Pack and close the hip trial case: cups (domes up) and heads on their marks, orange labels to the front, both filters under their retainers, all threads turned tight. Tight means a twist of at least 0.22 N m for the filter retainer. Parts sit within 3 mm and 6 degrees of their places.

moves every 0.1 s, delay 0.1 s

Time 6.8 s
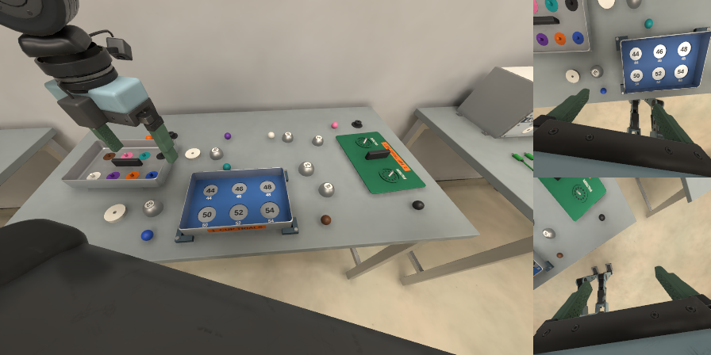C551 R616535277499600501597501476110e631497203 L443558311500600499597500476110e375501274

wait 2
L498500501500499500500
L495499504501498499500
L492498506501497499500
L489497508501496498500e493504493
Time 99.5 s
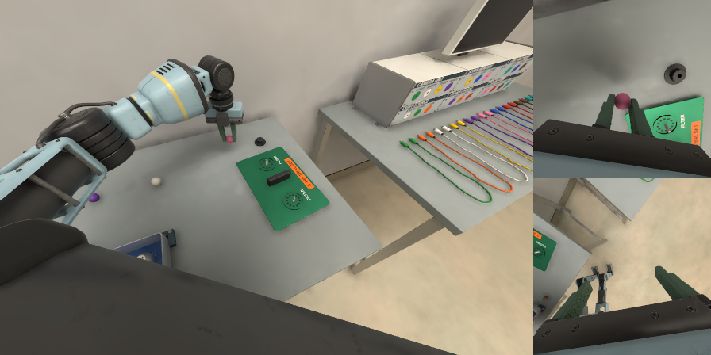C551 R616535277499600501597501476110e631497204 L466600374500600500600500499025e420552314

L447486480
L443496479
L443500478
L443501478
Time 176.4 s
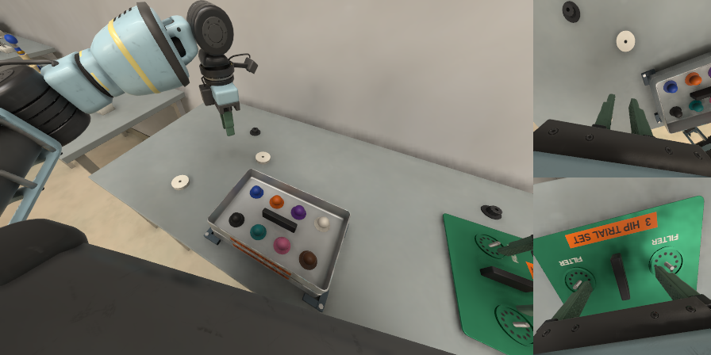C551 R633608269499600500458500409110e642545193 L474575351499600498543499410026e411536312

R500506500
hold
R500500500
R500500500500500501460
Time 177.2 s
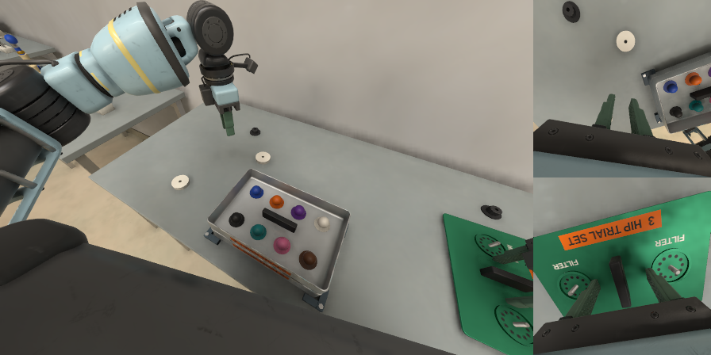C551 R633611269499600501458500409073e642546193 L474575351499600498543499410026e411536312

R500500500500500500460
R500500500500500500460
R500500500500500500463
hold
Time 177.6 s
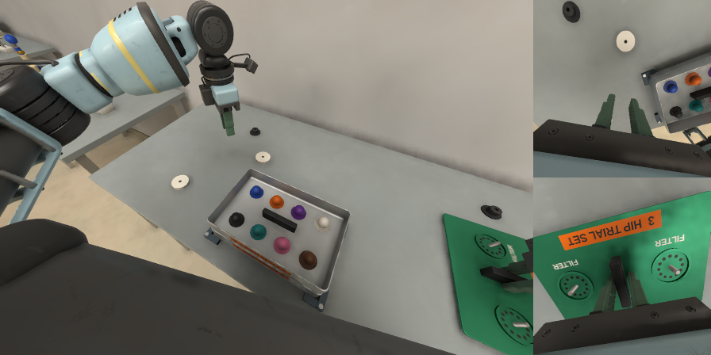C551 R633611269499600501458500409017e642546193 L474575351499600498543499410026e411536312

hold
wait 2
R500492500
R500482500
R500467501
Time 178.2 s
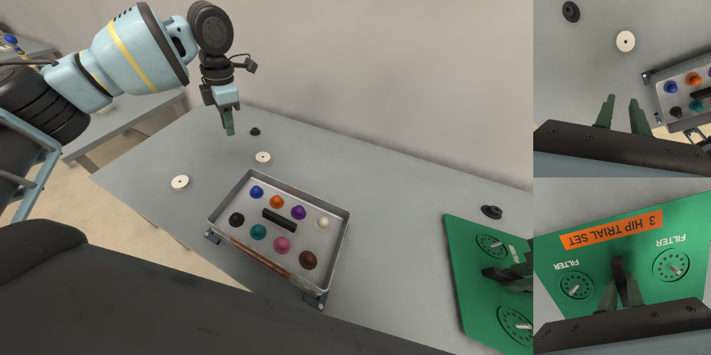C551 R633609269499600500458500409016e642546193 L474575351499600498543499410026e411536312

R498456501
R493452502
R485455504501502499500
R473465507501509500500e501512517
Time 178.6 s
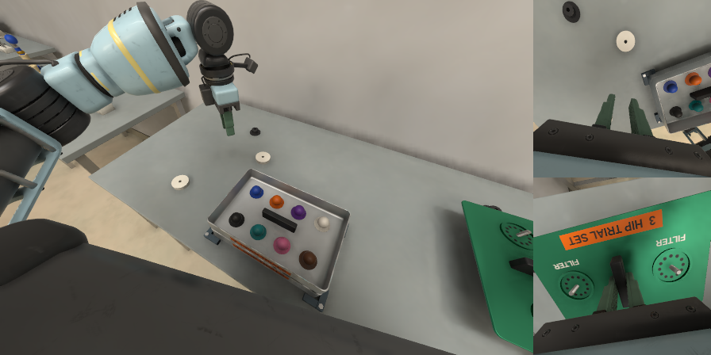C551 R631591270499600501457500410016e642543193 L474575351499600498543499410026e411536312

R463476509500517500500e501518525
R457487511500520500500e499524533
R454495511500519501500e498522533
R453499511500517501500e497512535
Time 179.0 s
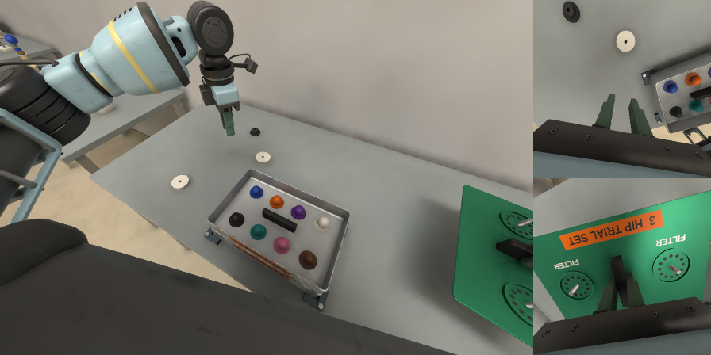C551 R615583273499600501437500423016e642551203 L474575351499600498543499410026e411536312

R453498511500517501500e497503535
R453498511500517501500e495499537
R453499511500518501500e493495539
R453499511500518501500e492491539
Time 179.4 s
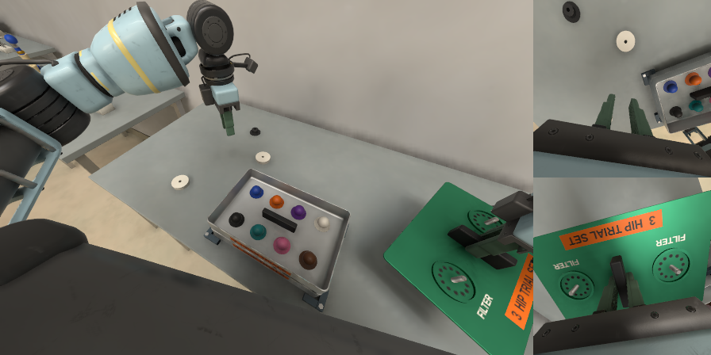C551 R594582278499600501419500442016e640554218 L474575351499600499543499410026e411536312

R453499511500517501500e490487540
R453498510500517501500e487487541
R453499510500517500500e484487542
R453499511500517500500e480491543
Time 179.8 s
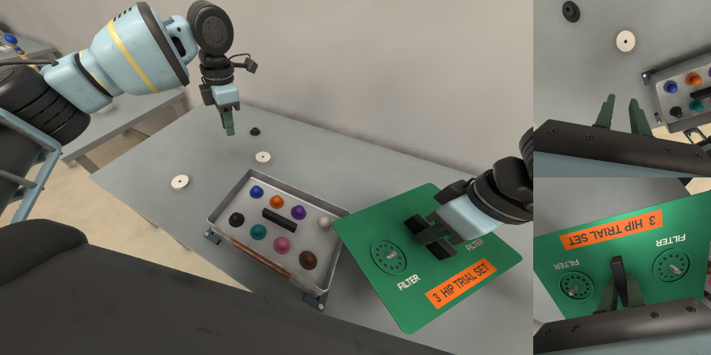C551 R574582282499600501406499466016e635549236 L474575351499600498543499410026e411536312

R453498511500518501500e476490542
R453498511500518501500e474487540
R454498511500517501500e470490539
R454499511500517501500e467496537
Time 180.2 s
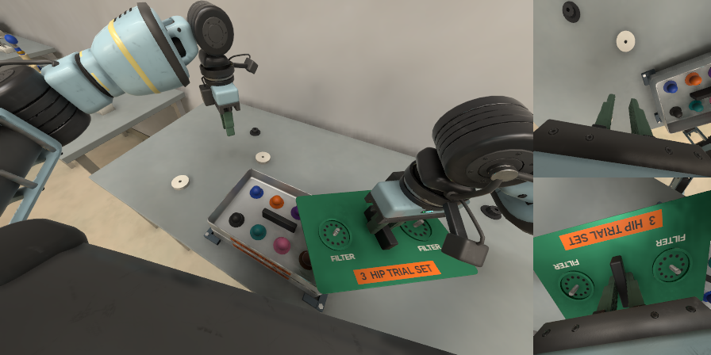C551 R553583287499600501400499492016e625544255 L474575351499600498543499410026e411536312

R454499510500517501500e464498535
R454498511500517500500e462497533
R454499511500517500500e460497530
R453499511500518501500e460496526
